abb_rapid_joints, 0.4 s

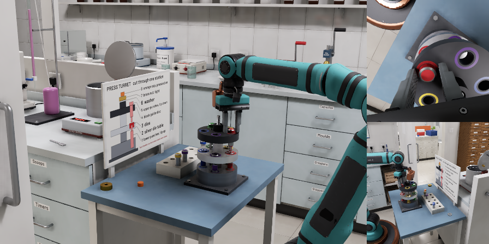R joints 5 -27 117 0 90 25, 382 -27 1014, 0 0 -100, 50 87 0, 34. Camera -548 1196 1442, 67 -70 -26, -72 -69 1
MoveAbsJ [4.6,-26.7,116.5,-0.2,90.1,25.4], vmax, fine, tool0;
g_MoveTo 34.4;

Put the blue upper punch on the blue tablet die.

MoveAbsJ [4.7,-26.2,112.8,-0.4,93.2,25.3], vmax, fine, tool0;
